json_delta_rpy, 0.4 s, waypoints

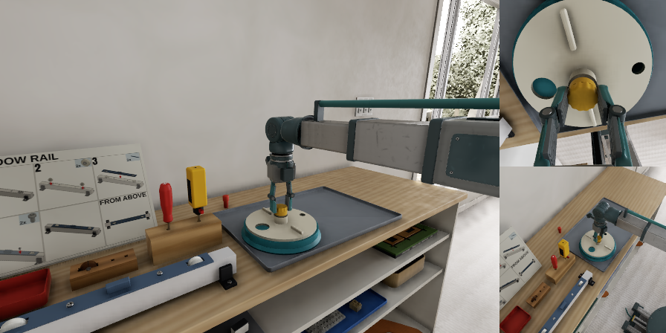R 747 11 91, 0 0 -100, -23 -97 0, 36. Base. Camera 191 469 397, 82 -52 -25, -54 -84 -1

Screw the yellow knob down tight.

{"arm": {"position": {"x": 0.0, "y": 0.0, "z": -1.0}, "rotation": {"roll": 0.0, "pitch": 0.0, "yaw": -55.2}, "grip": 0.00}, "base": {"forward": 0.2, "left": 0.0, "turn_left": 0.0}}
